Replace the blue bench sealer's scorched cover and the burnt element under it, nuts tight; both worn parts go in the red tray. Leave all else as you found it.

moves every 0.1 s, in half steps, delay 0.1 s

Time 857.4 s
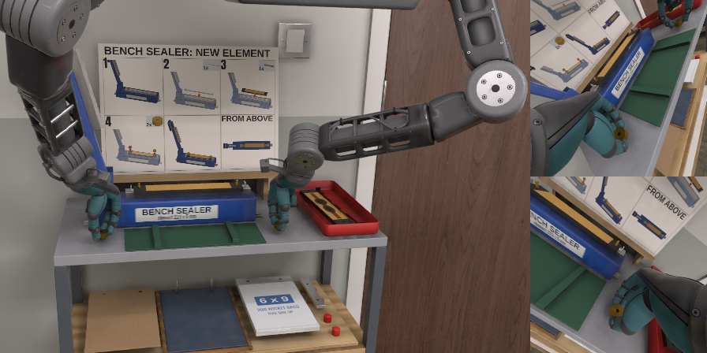C517 R515618555500600500477500597021t515529624i524564625m506565625r490540559e604538506 L424618532492600503468500405021t515471624i523435625m506434625r490460559e431507446

R470434507 L524436523500486500500
R456438510 L537440535500476500500
R445442516t501511497i499496499r500501499 L543444543500470500500r500499499
R442446522 L544448549500466500500
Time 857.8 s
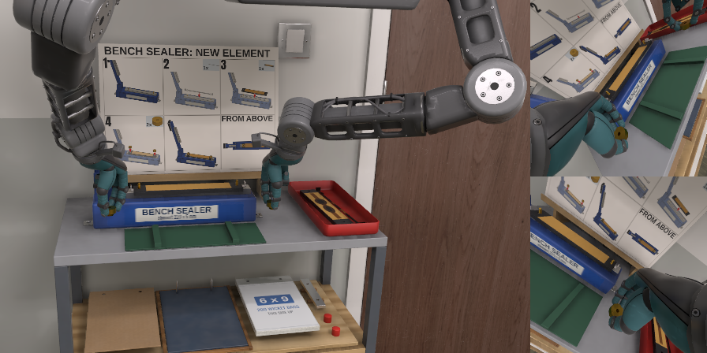C517 R508605556500600500477500597021t515529624i524564625m506565625r490541557e598538504 L429605538491600502480500402021t515471624i524435625m506434625r490459557e451510442

R443454533e446516513 L538456554500466500500e629544529
R447466544r500501499e447520524 L529466562500466500500r499499499e596544539
R452482560 L518480572500466500500e568550550
R458492566 L510490574500466500500e549554558
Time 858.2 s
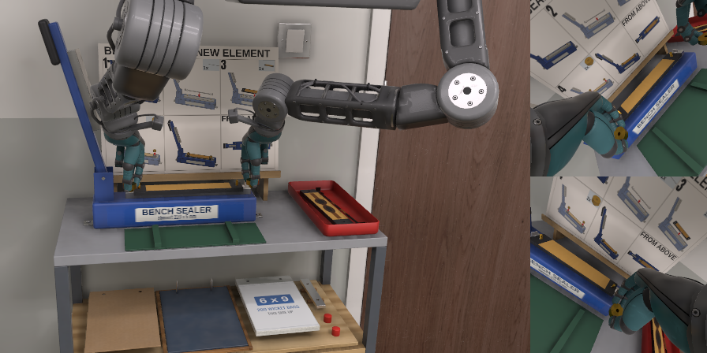C517 R496596564500600500477500597021t515529624i524564625m506565625r490543556e586542508 L436596549492600500505500400021t515471624i524435625m506434625r490457556e473519450

R470500562 L505498568500474500500e528548553
R477506551 L501504552500482500500e511538542
R485508531 L499508532500490500500e495524525
R492508515 L500508516e487512509
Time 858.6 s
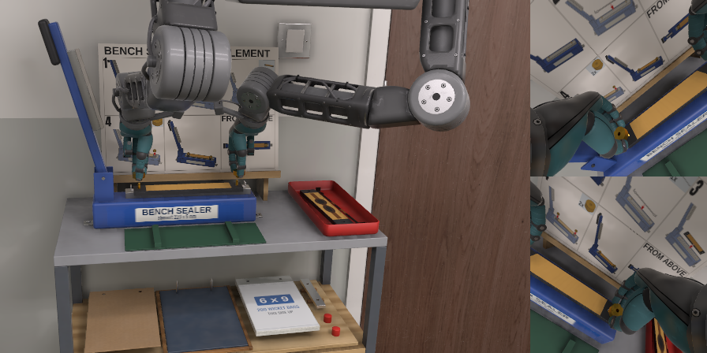C517 R490597576500600500477500597021t516529624i524564625m506565625r490543556e579544514 L437596562492600498522500403021t515471624i524435625m506434625r489457556e476527459

L500506504e487504500
L500502500501500502500e495500498
R501500502
hold
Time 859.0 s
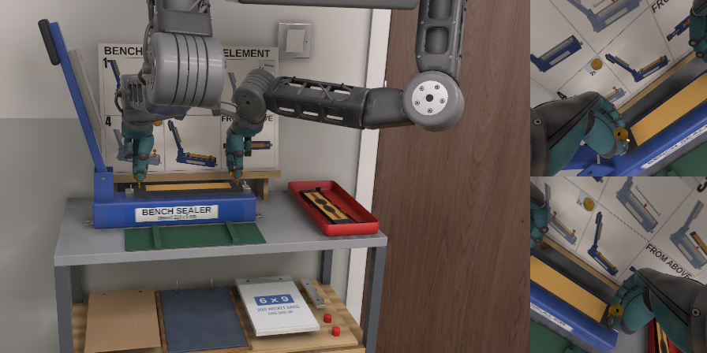C517 R489597577500600500477500597021t516529624i524564625m506565625r490543556e579545515 L437598563492600498523500403021t515471624i524435625m506434625r489457556e475528459

hold
R500502500 L497502499
R502504499 L496504497e481498494
R502508499 L498506496e475498491
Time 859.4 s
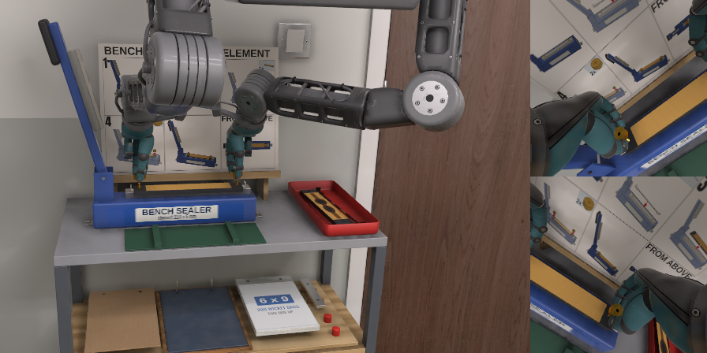C517 R490598577500600500477500597021t516529624i524564625m506565625r490543556e579545515 L436598563491600498523500403021t515471624i524435625m506434625r489457556e474528458

R501510497 L498508496e476498493
R502512499 L501512497e480500497
R500510500 L500512500e480500497
R500508500 L500508500e478500498
